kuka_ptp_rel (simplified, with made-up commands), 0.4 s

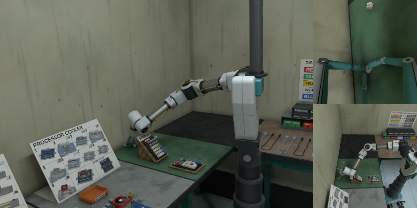R joints 79 24 -114 65 53 -68 -66, 777 -305 -7, 35 -46 -82, -49 66 -57, 10, tips 0 -3 167, 14 7 167, -14 6 168. Torso joints 386. Base. Camera -156 1266 724, 42 -88 -24, -91 -42 -6

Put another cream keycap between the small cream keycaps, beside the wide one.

PTP_REL {A1 3.15, A2 2.52, A3 1.33, A4 5.15, A5 0.64, A6 -3.48, A7 -0.48}
GRIP(7.9)
